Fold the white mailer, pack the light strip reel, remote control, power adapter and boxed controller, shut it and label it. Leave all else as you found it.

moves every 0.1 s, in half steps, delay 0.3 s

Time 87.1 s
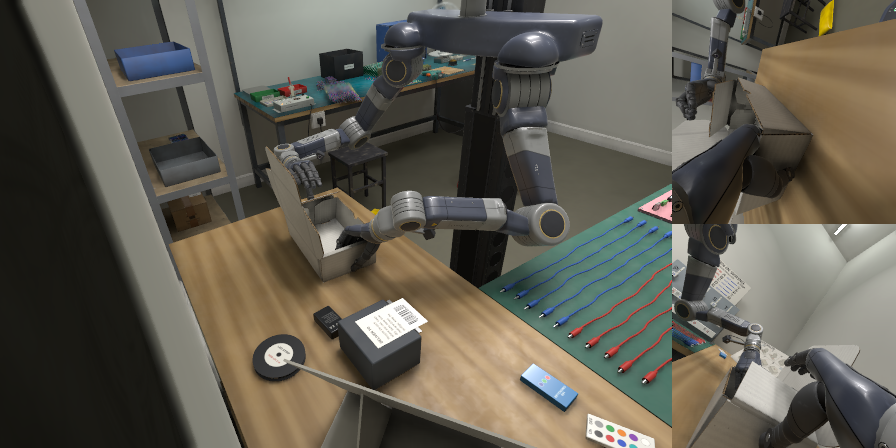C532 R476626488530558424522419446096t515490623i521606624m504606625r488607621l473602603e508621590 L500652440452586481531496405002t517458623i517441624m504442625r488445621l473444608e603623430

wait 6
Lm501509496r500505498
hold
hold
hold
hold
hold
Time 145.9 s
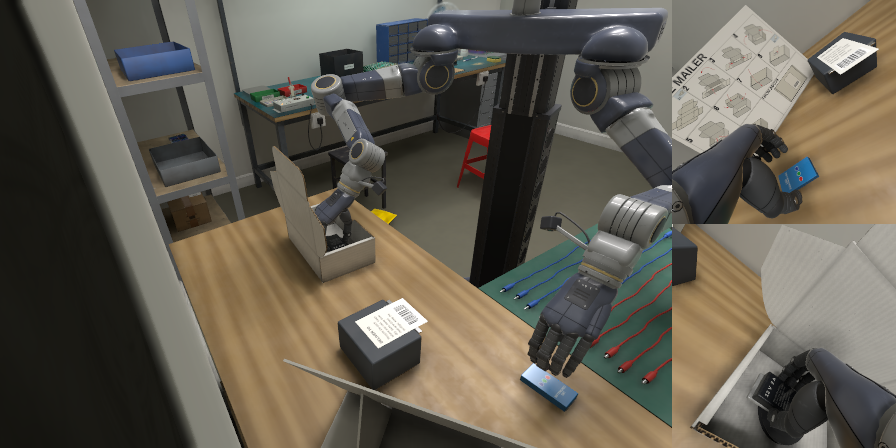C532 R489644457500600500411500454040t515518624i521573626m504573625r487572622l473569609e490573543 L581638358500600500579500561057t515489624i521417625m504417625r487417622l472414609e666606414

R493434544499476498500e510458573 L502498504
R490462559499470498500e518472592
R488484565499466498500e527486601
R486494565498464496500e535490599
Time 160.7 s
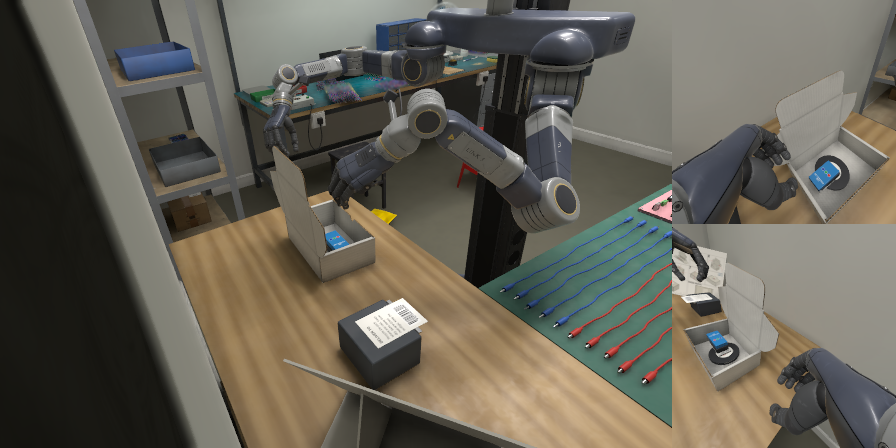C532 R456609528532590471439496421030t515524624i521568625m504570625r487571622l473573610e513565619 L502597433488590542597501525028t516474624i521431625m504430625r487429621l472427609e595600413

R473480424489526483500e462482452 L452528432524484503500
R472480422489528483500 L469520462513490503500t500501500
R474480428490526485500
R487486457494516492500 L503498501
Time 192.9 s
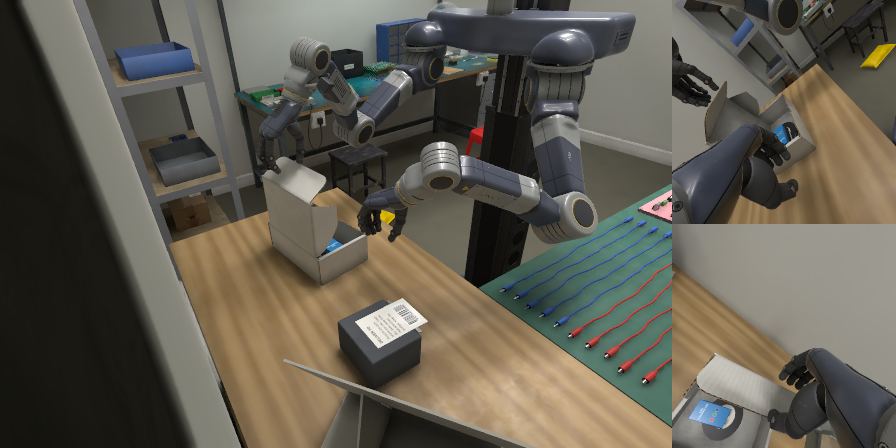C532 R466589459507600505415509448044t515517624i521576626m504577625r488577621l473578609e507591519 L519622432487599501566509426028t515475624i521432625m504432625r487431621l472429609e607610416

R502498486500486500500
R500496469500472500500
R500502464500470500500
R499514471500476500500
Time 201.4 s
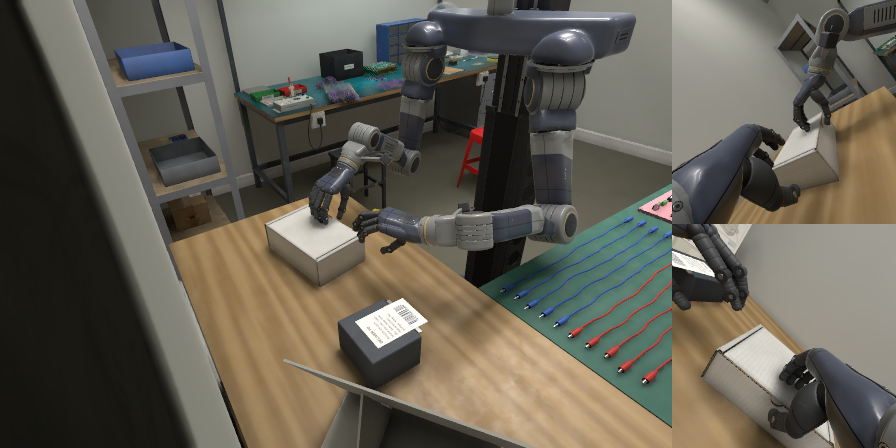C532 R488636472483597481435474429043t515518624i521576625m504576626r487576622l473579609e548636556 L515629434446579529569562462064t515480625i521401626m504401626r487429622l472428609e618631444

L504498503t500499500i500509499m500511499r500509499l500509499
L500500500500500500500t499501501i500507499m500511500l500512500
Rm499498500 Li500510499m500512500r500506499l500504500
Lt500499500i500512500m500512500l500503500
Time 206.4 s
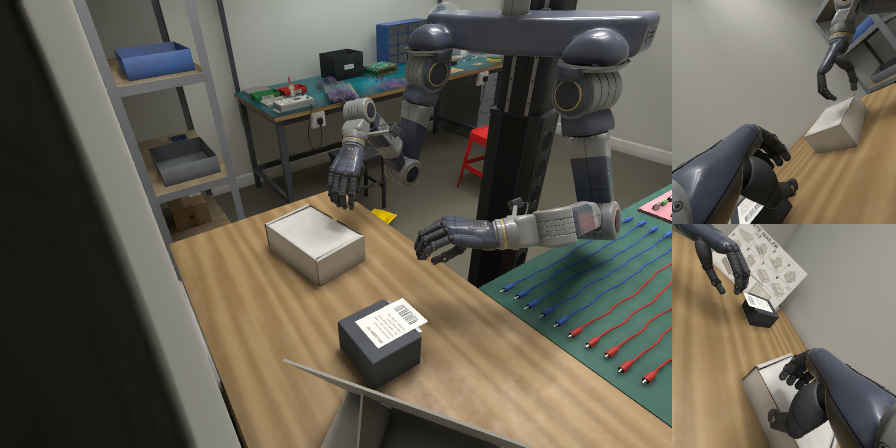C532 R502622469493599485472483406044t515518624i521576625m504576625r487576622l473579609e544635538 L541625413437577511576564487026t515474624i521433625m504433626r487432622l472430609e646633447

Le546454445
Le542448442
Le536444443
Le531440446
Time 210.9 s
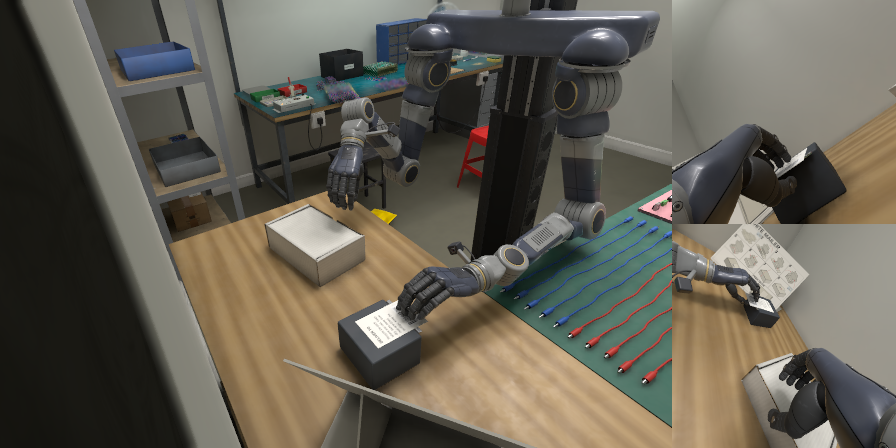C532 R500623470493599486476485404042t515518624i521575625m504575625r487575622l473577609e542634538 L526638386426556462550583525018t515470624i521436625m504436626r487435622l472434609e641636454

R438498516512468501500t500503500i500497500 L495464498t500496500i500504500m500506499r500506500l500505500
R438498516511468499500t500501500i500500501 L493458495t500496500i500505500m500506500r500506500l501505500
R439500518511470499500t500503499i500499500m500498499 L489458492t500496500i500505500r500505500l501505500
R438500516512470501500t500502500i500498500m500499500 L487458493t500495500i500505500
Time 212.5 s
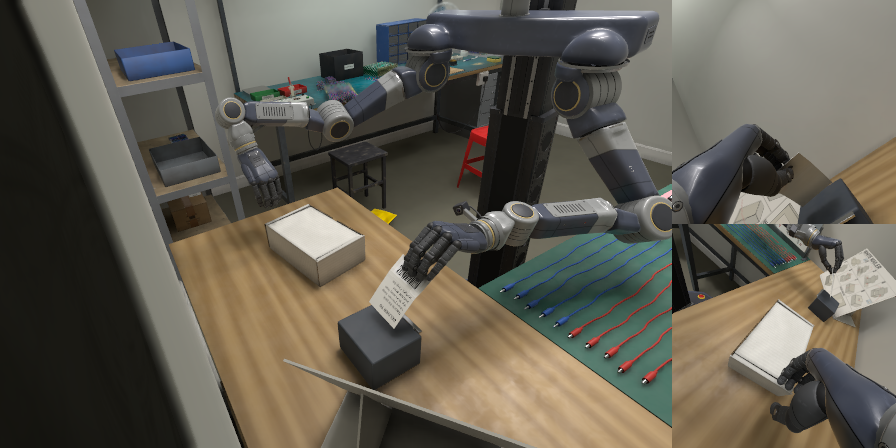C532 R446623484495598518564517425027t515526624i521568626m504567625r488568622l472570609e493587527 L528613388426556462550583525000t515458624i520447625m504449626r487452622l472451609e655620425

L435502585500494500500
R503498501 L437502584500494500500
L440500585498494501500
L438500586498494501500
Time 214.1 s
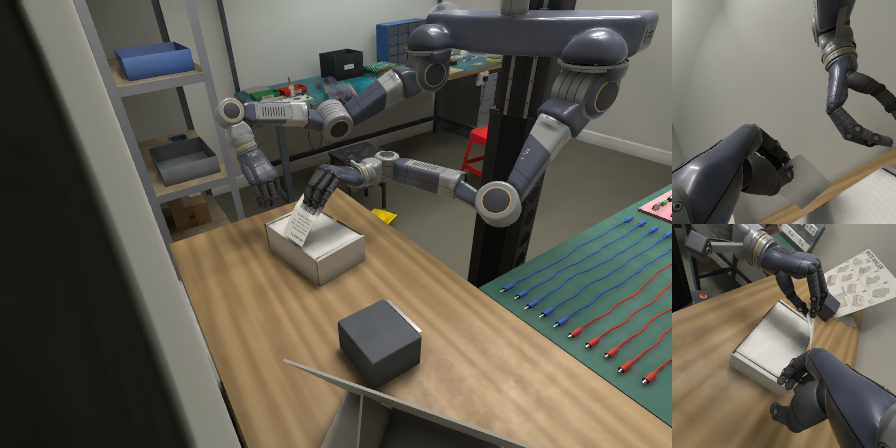C532 R446623484494598518564517425027t515526624i521568626m504567625r488568622l472570609e493587527 L475614459434556450545583533000t515459624i521447625m504449625r487453622l472451609e583614445

hold
hold
hold
hold
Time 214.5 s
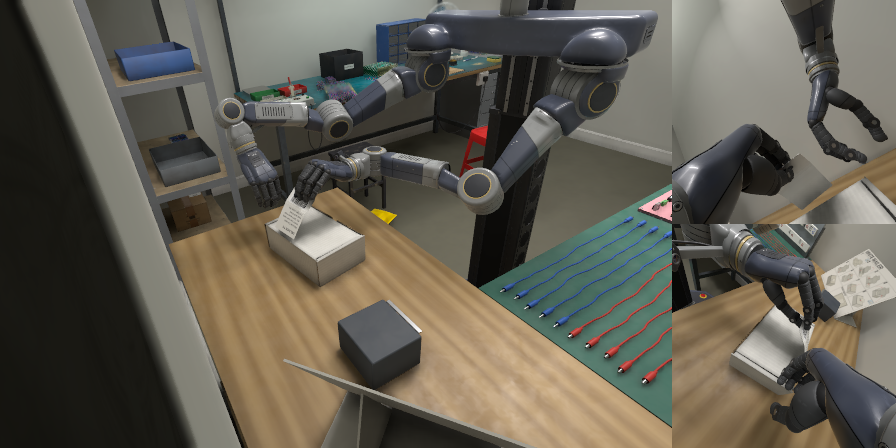C532 R446623484494598518564517425027t515526624i521568626m504567625r488568622l472570609e493587527 L470614465434556449544583534000t515459624i521447625m504449625r487453622l472451609e578611450

R504496500
L504498500
hold
hold
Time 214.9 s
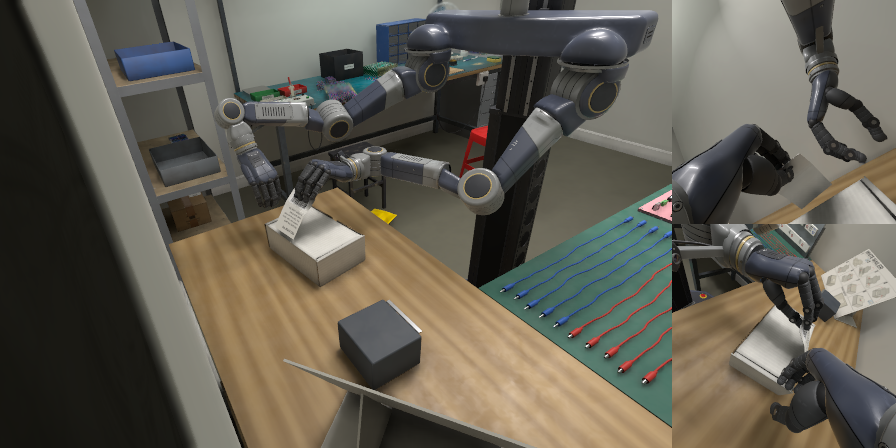C532 R446623484494598518564517425027t515526624i521568626m504567625r488568622l472570609e493587527 L470614465434556449544583534000t515459624i521447625m504449625r487453622l472451609e578611450

L504516500501502502500
L508534503
L516534510
L525526519
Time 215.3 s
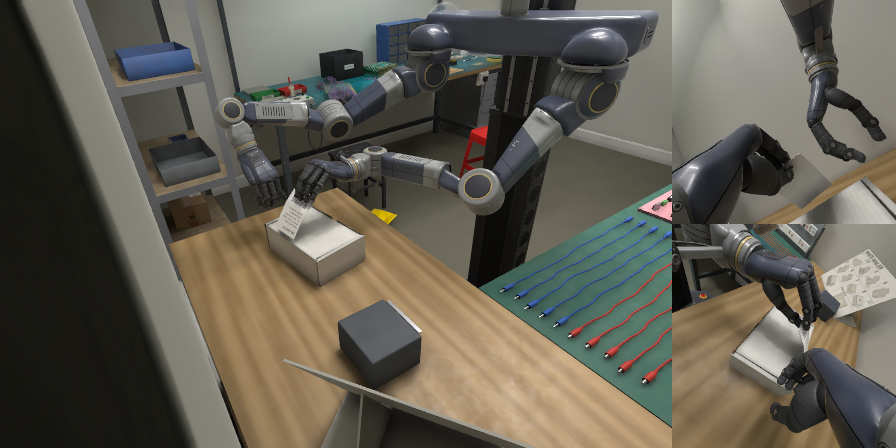C532 R446623484494598518564517425027t515526624i521568626m504567625r488568622l472570609e493587527 L470614465434555449544583534000t515458624i521447625m504449625r487453622l472451609e578611450

L526528520
L523532518
L521536514e507508505
L517534511
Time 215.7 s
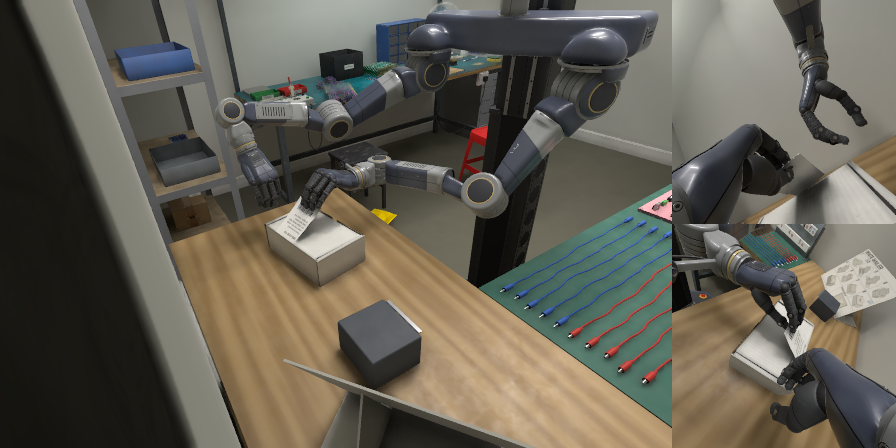C532 R446623484494598518564517425027t515526624i521568626m504567625r488568622l472570609e493587527 L474622468433555450544583533000t515459624i521447625m504449625r487453622l472451609e580614451

L510520506502500499500
L505506502
hold
hold
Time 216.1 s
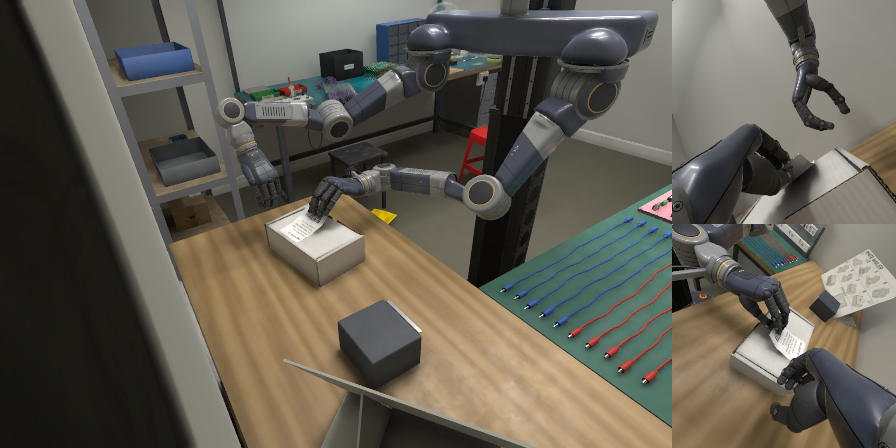C532 R446623484494598518564517425027t515526624i521568626m504567625r488568622l472570609e493587527 L477629471433555450544583534000t515459624i521447625m504449625r487453622l472451609e582617453

hold
hold
hold
L504496498
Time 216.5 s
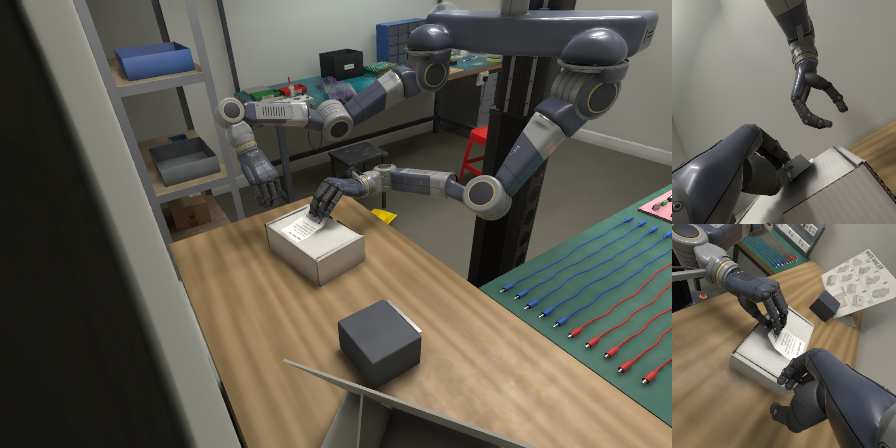C532 R446623484494598518564517425027t515526624i521568626m504567625r488568622l472570609e493587527 L478630471434556451545583534000t515459624i521447625m504449625r487453622l472451609e583617453

hold
hold
hold
R530504471 L507498505500502500500
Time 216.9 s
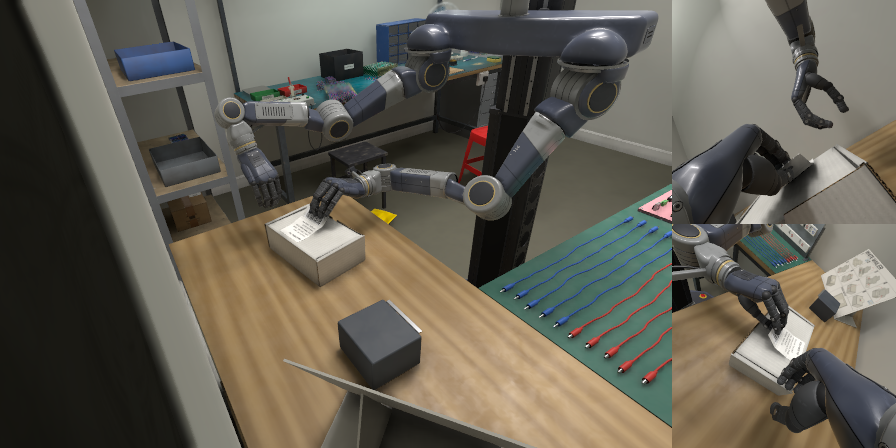C532 R446623484494598518564517425027t515526624i521568626m504567625r488568622l472570609e493587527 L478629471434556451544583534000t515459624i521447625m504449625r487453622l472451609e583617453

R557508440 L512498510500504500500
R567510425
R565510429
R552520444
R538532460
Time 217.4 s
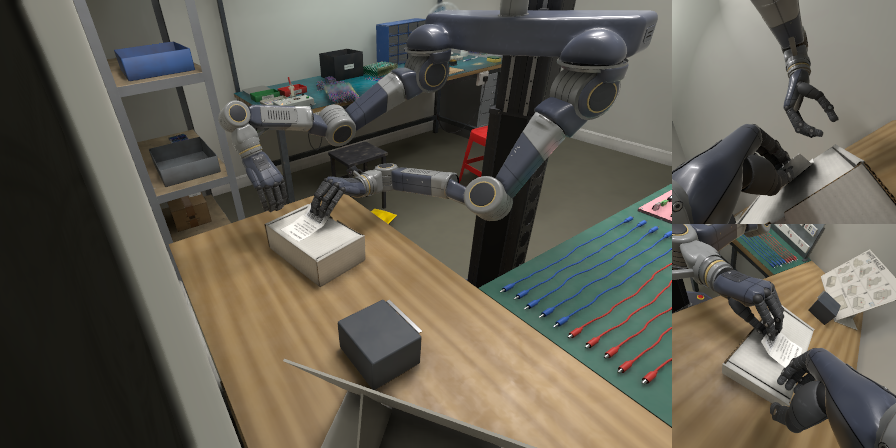C532 R452624477494598518564517425027t515526624i521568626m504567625r488568622l472570609e496591525 L479629472433556452545583533000t515459624i521447625m504449625r487453622l472451609e584618453

R521540480
R510538493
R504522500
R501512502i500501500
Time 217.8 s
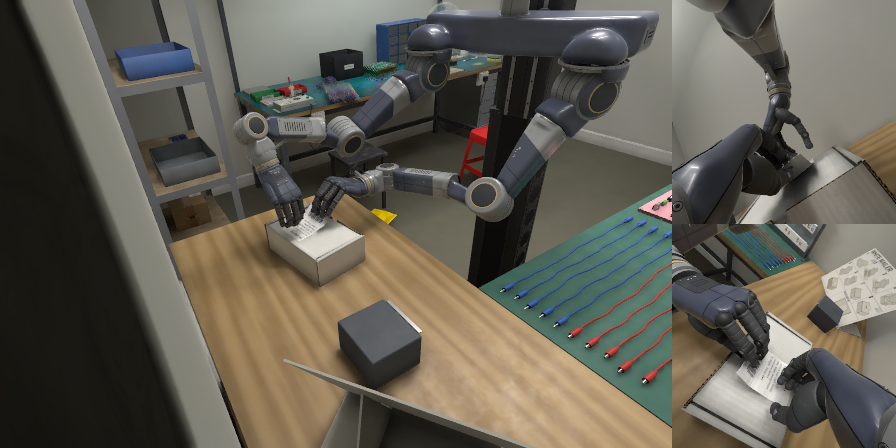C532 R463629465494598518564518425027t515526624i521568626m504567625r488568622l472570609e501598520 L479629472433556452545583533000t515459624i521447625m504449625r487453622l472451609e584618453

Ri500502500
Rm500503502
Ri500503501m500504502 Lt500487495i500505498
Ri500504501
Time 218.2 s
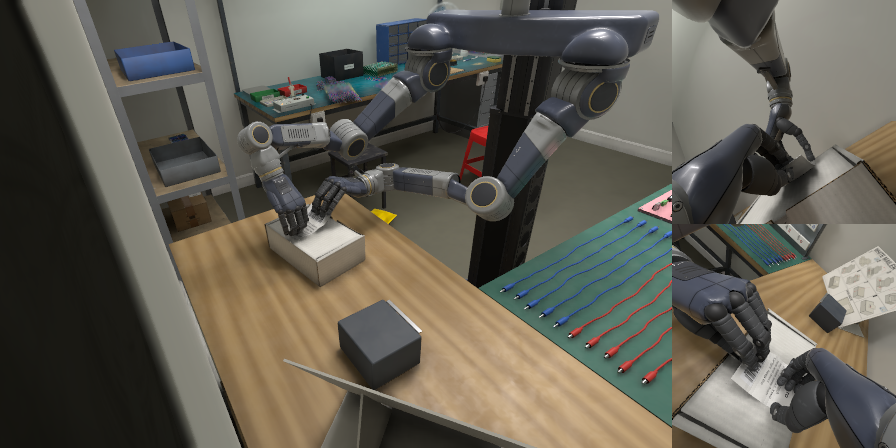C532 R464633463494598517564517425024t515526624i521565625m504565624r488568622l472570609e502599519 L479629472433556452545583533000t515459624i521448625m504448626r487452622l472451609e584618453

Rm500505503 Lt500494498i500502499m500503499
L503496501t500501500i499500500m500501500
Ri500505501m500506503 L503494501t500502500i500499500m500499500r500498500l500498500
Lt500503500i500497500m500497500r500497500l500497500
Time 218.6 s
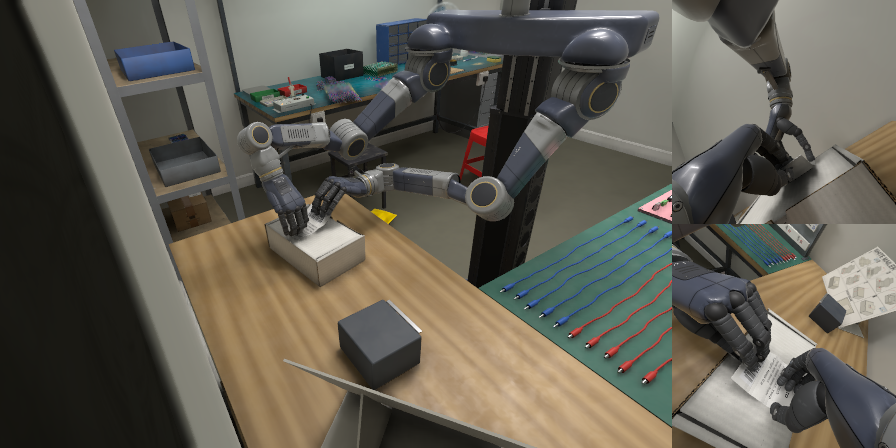C532 R464633463494598517564516425024t515526624i521565625m504565624r488567622l472570609e502599519 L479629472433556452545583533000t515459624i521447625m504448626r487452622l472451609e584618453

Rm499507503 Lt500503500i500496500m500495500r500495500l500496500
Ri500505501 Lt500507500i500492500m500490500r501493499l500488500
Rm499507504 Lt500509499i500493500r500488500
Ri500505502m499507504 Lt500508499r500489500
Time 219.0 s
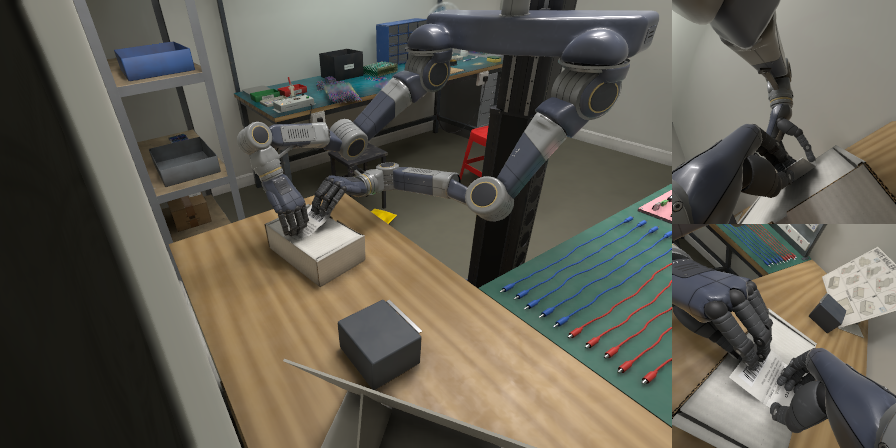C532 R464633463494598517564516425025t515526624i521566625m504565624r488568622l472570609e502599519 L479629472433556452545583533000t515462625i521446625m504447626r487451622l472449609e584618453

Rm499508504 Lt500505499i500497500l500494500
Ri500505501
hold
Ri500506501m499509503 L508498507t499500500
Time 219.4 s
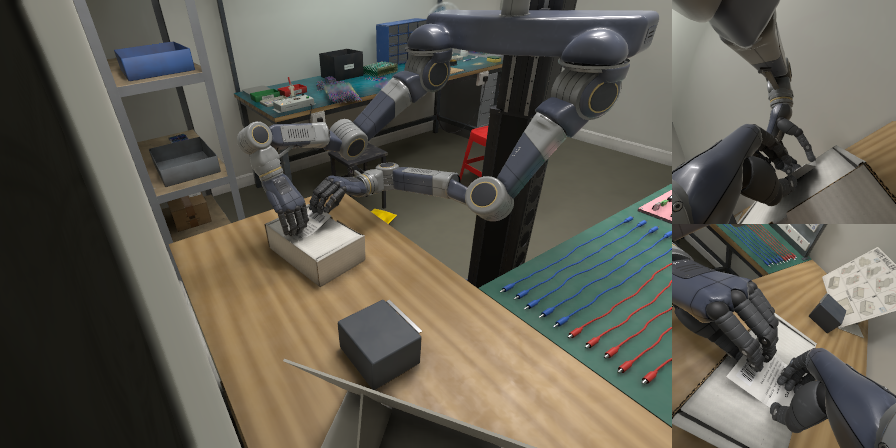C532 R464633463494598517564516425025t515526624i521567625m504566624r488568622l472570609e502599519 L479629472433556452545583533018t515471624i521438625m504438626r487439622l472438609e584618453

Ri500505501 L519498515t499499500
L530496523t499498500
Rm499509504 L540490525t500498500
Rm499509504 L548478511t500498500e523514484
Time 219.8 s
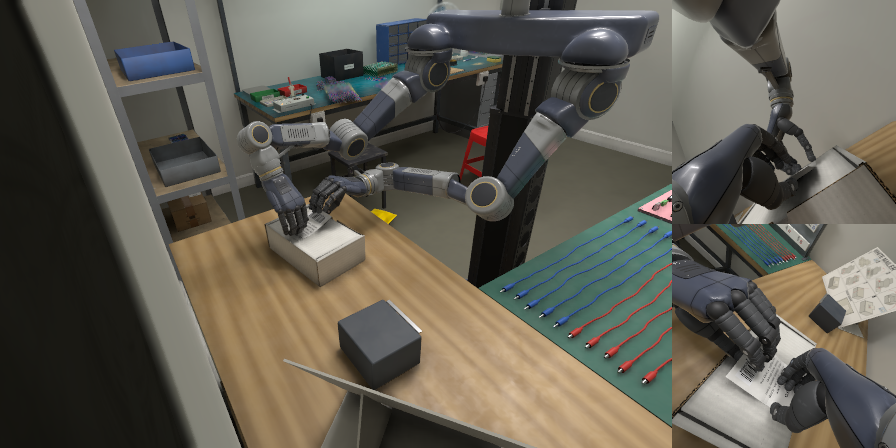C532 R464633463494598517564516425026t515526624i521567625m504566625r488568622l472570609e502599519 L479629472433556451545583533021t516473624i521437625m504437626r487436622l472434609e584618453

L559462488t500498499e538518465
Rm499509503 L563454461t500498499e554524457
Ri500502500 L556460433500500500500e566526453
R499508503i500499500 L548468417t500499500e574524456
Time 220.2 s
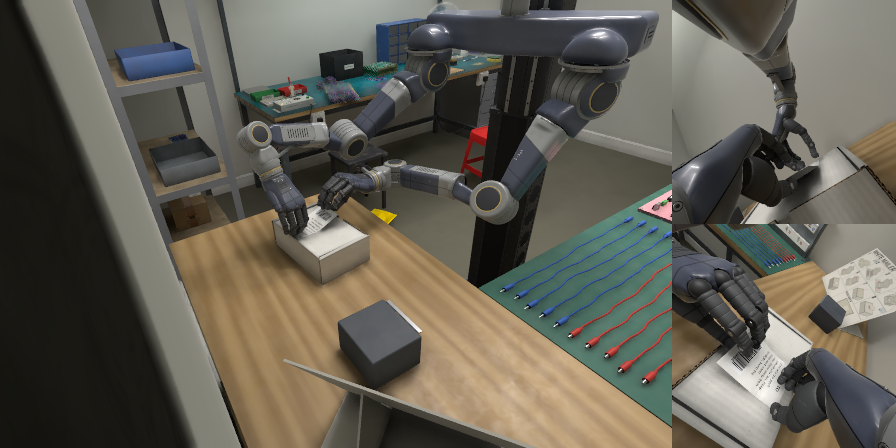C532 R464633463494598516564516425027t515526624i521568626m504567626r488568622l472570609e502599519 L486627474433556451545583533019t515472625i521437625m504437626r487436622l472434609e587620451

R499494503m500509503 L542476407e581522461
R511488512i500498500 L543478404e586520470
R539490532i500498499 L545478403e586516479
R548500541i500498499 L537482423e568510488
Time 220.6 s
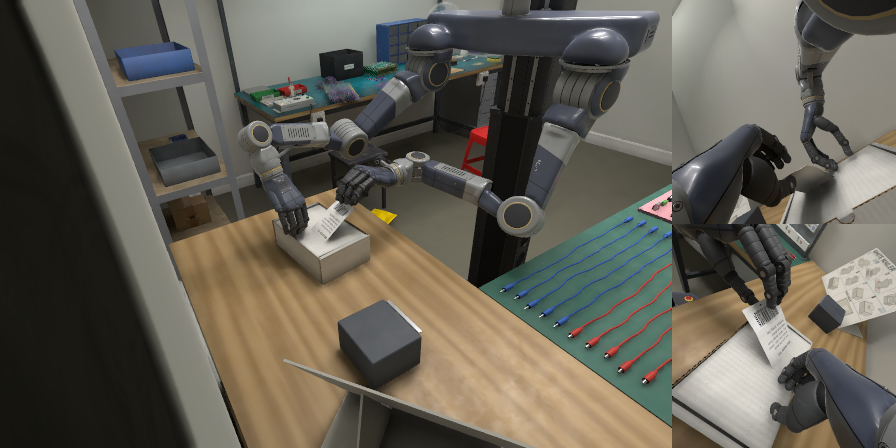C532 R464633463494598516564516425028t515526624i521571626m504568626r488568622l472570609e502599519 L498618462432556452545583533017t515470624i521437625m504437626r487436622l472434609e602626441

R528516524m500494498 L521490462t500500501
R508522507m500492497
R499520503m501492498
R497508504m501495499
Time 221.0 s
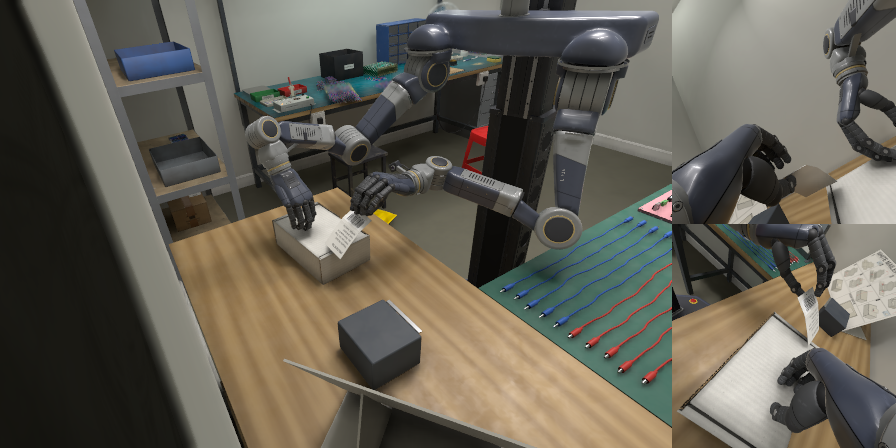C532 R470632468494598517564517425031t515526624i521568625m504576628r488568622l472570609e505606524 L507614442432556452545583533017t515469624i521437625m504437626r487436622l472434609e619629437

R498490505
R510482515 Lt500501500
R538484535m500501501e507524532
R549500538m500502501e511532548
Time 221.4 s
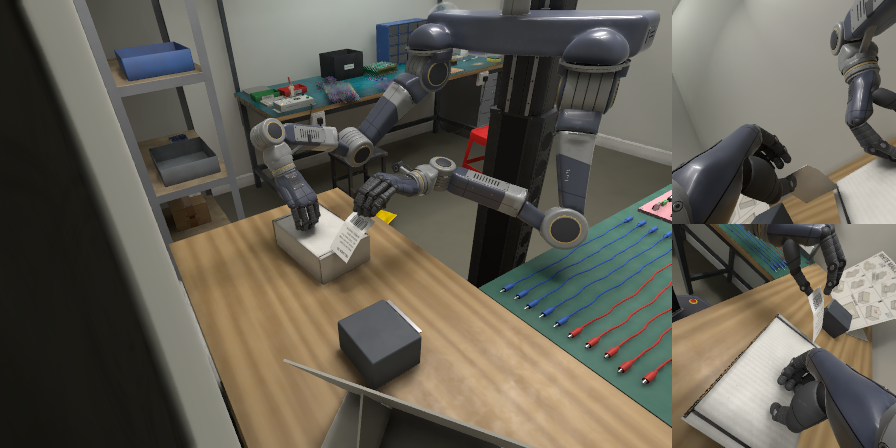C532 R471633469494598517564517425026t515526624i521568625m504566624r488568622l472570609e506607524 L508614441432556452545583533017t515469625i521437625m504437626r487436622l472434609e620630437

R529520521e506518538 Lt500500499
R507526505e500504522
hold
hold
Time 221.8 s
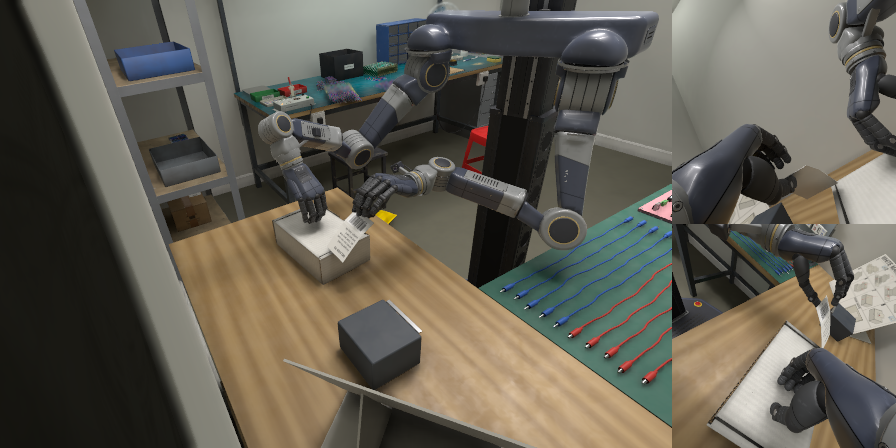C532 R477632475494598517564517425026t515526624i521567625m504567625r488568622l472570609e507612531 L507614441433556452545583533018t515470625i521437625m504437626r487436622l472434609e620630437

R499510503i500501501
Rm499503502
Rm499504502r500501500
hold
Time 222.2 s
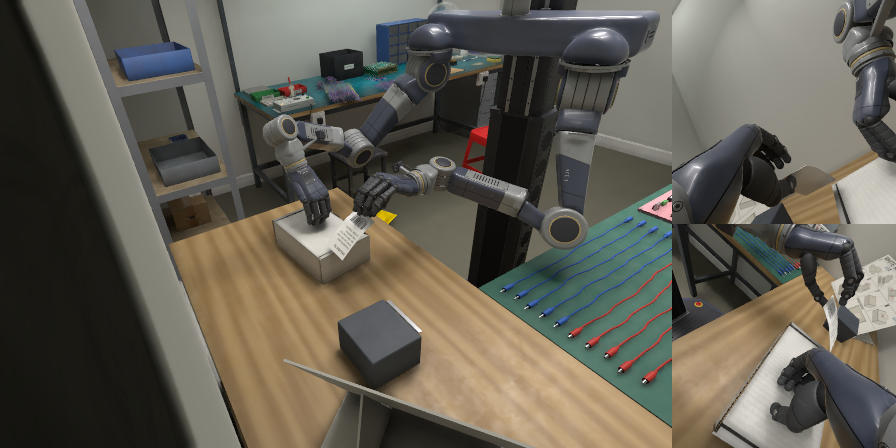C532 R478634475494598517564517425025t515526624i521566625m504565624r488567622l472570609e507612533 L508614441432556452545583533018t515470624i521437625m504437626r487436622l472434609e620630437

Ri501502501m499505502
Lt501500501
Ri501503501m500506502 L498500501
Rm500506503 L498502501
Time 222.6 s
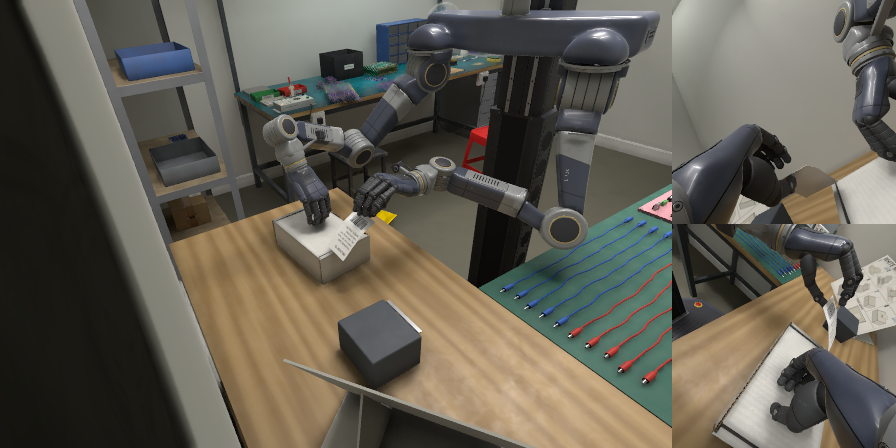C532 R478634475494598517564516425025t515526624i521566625m504565624r488568622l472570609e507612533 L508614441432556452545583533018t515470624i521437625m504437626r487436622l472434609e620630437

R499510503
Ri500503501m500507503
Lt499500500
R499508503t500497500i500507500m500510502r500503500l500503500 Lt499503499i500497500m500497499r500497500l500497500
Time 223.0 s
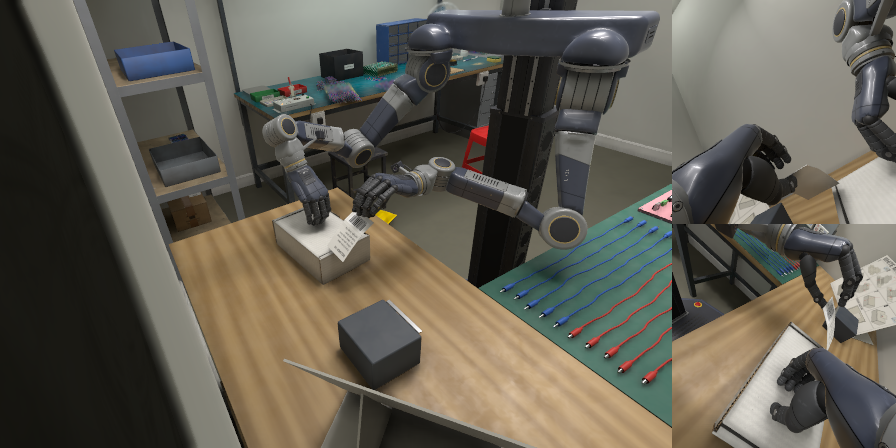C532 R478634475494598517564516425025t515526624i521566625m504566624r488568622l472570609e507612533 L507614441432556452545583533018t516470625i521437625m504437626r487436622l472434609e620630436

R499484503t500489500i500517500m500520502r500511500l500511500e486486507 Lt499513499i500489500m500488499r500489500l500489500
R496456509t500488500i500520499m500523501r500512500l500512500e471468517 Lt500521499i500484501m500484500r500485500l500487500
R481448532t500491500i500509499m500513499e463458537 Lt500521498m500487500r500487500l500488500
R467460558i500499500m500499499e462456558 Lt500515498i500493500m500493500l500493500
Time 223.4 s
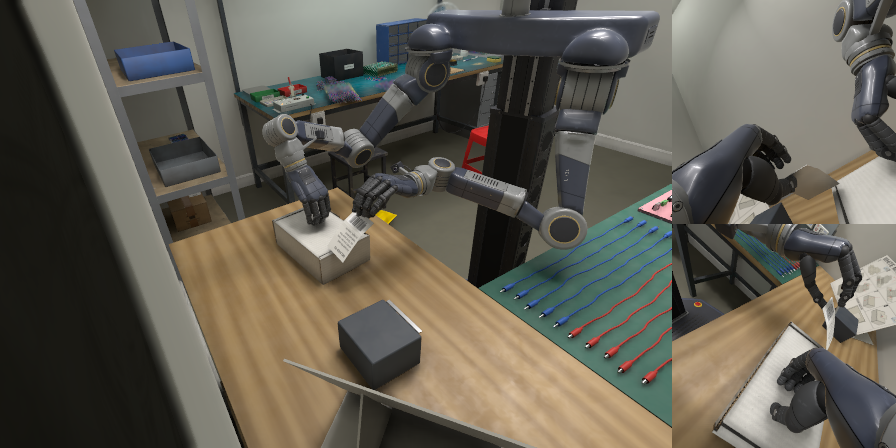C532 R478634475494598517564517425027t515526624i521568625m504567625r488569622l472571609e507612533 L507614441432556452545583533019t515470625i521436625m504437626r487436622l472433609e620630436

R456472572m500493499e466454569 Lt500508499
R451476576m500494500e469450572 Lt500503500
R451478576e475446569 Lt500499501
R453480576i500499500e480442566 Lt500497501
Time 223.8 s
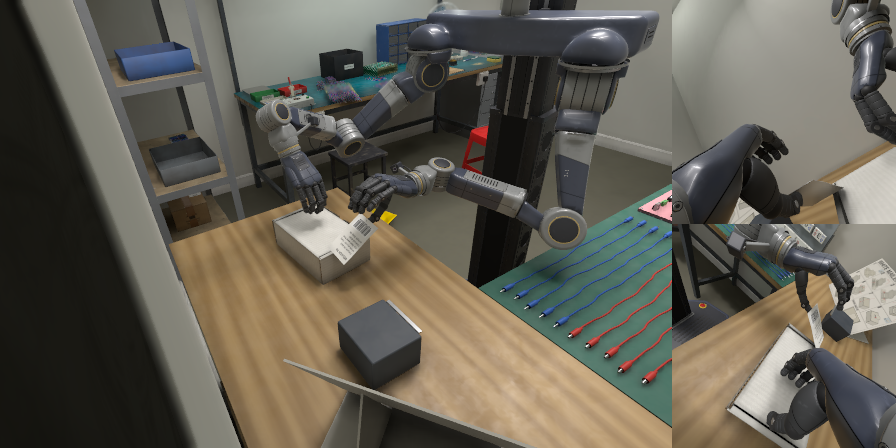C532 R473625482494598518564517425056t515514624i521583625m504587626r487581622l472582609e500605542 L507614441432556452545583533058t515493623i521420626m504421625r487420622l472418610e620630437

R453480576e484438562 Lt500495501
R454480573e487436554 Lt500495501
R472486546e493458530 Lt500495501
R492494515 Lt500495501
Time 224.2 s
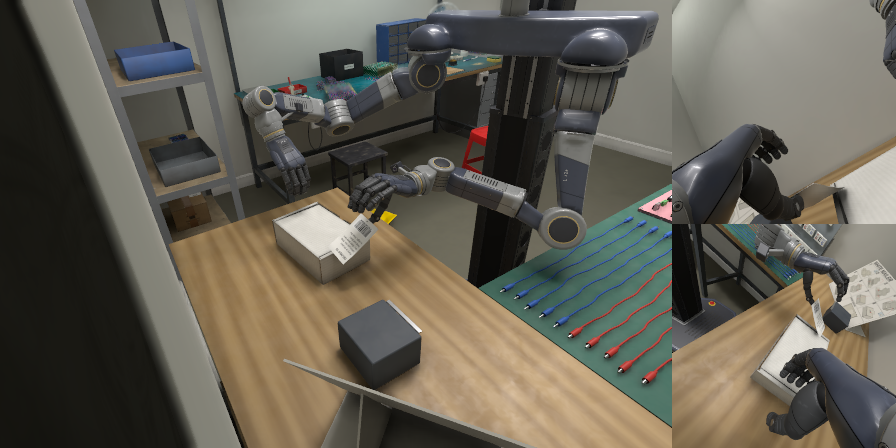C532 R462620499494598518564517425053t515513624i521581625m504581625r487581622l472583609e494593558 L507614441433556452545583533060t515495623i521420625m504420625r487419622l472417610e620630437

Lt500496500
R504498498 Lt500497500
hold
hold
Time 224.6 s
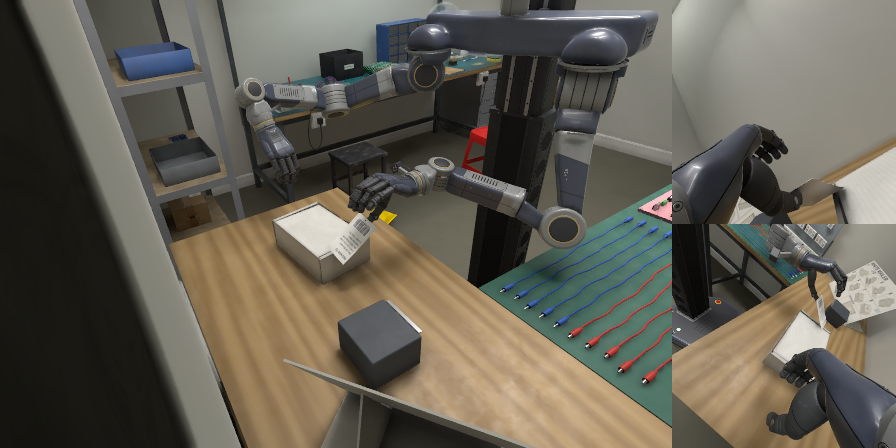C532 R455618509494598517564517425052t515513624i521580625m504581625r487581622l472583609e493584565 L507614441433556452545583533054t515489625i521420625m504420625r487419622l472417610e620630437

L504498503
L505498502
hold
Lt500501500
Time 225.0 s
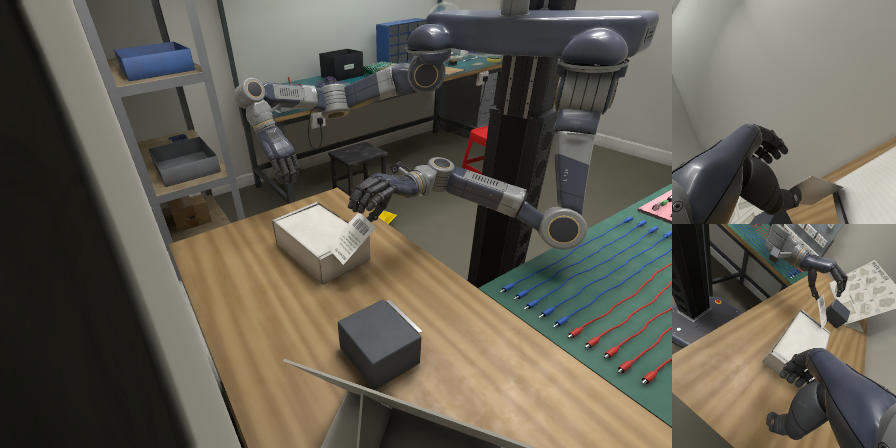C532 R455618509494598518564517425052t515513624i521580625m504581625r487581622l472583609e493584565 L507614441433556452545583533051t515486625i521420625m504420625r487419622l472417610e620630437

hold
hold
L504500500i500505500m500505500r500505500l500503500
L505502502
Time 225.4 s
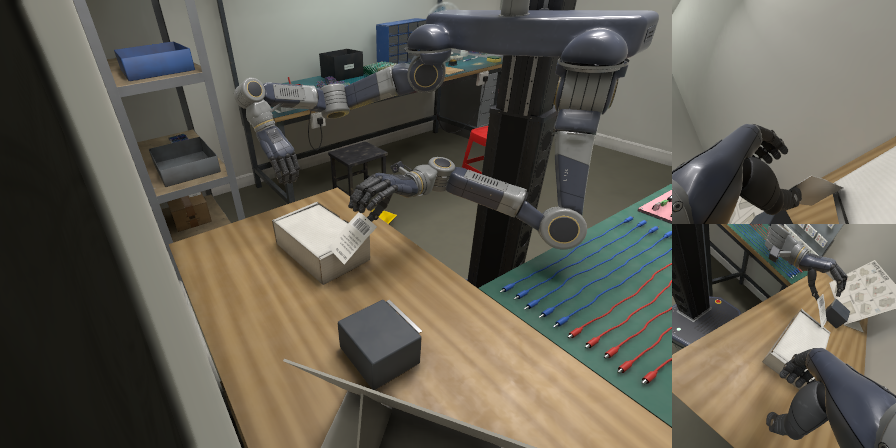C532 R455618509494598518564517425052t515513624i521580625m504581625r487581622l472583609e493584565 L507614441433556452545583533051t515486625i521420625m504420625r487419622l472417610e620630437

L505504502i500505500m500505500r500505500l500503500
L505506502i500505500m500505500r500505500l500503500
L505506502i500505500m500505500r500505500l500503500
L505504502i500505500m500505500r500505500l500503500
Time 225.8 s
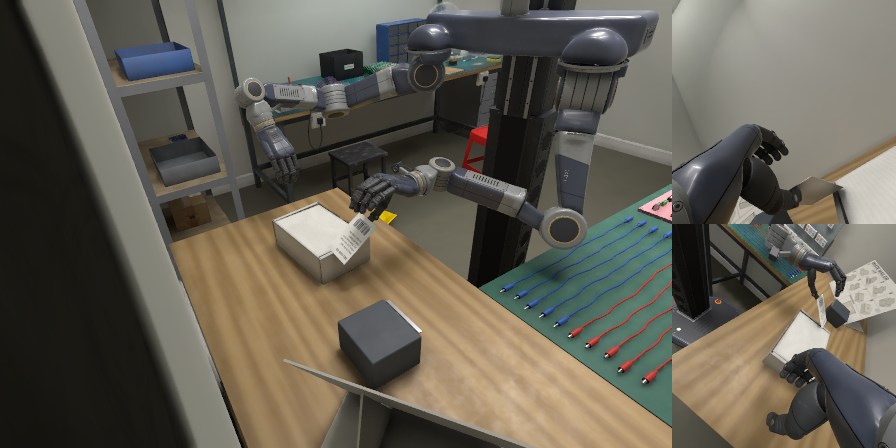C532 R455618509494598518564517425052t515513624i521580625m504581625r487581622l472583609e493584565 L508614441433556452545583533048t515487625i521423625m504423625r487423622l472420610e621630437

L507504501t500499500i500505500m500505500r500505500l500503500
L507504501i500505500m500505500r500505500l500504500
L505504502i500505500m500505500r500505500
L506504504i500505500m500505500r500505500l500504500
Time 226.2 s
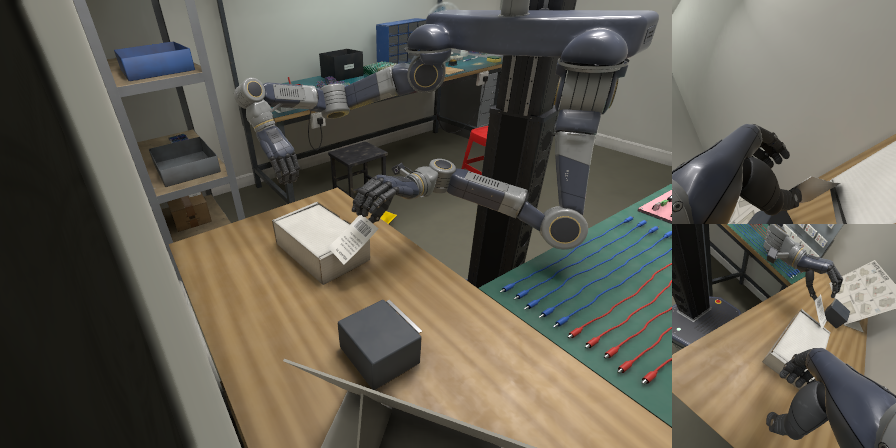C532 R455618509494598518564517425052t515513624i521580625m504581625r487581622l472583609e493584565 L508616442432556452545583533042t515487625i521429625m504429625r487429622l472423610e622630438

L506504504i500505500m500505500r500505500l500505500
L505504502i500505500m500505500r500505500l500505500
L504504500i500505500m500505500r500505500l500506500
L505504502i500505500m500505500r500505500l500506500
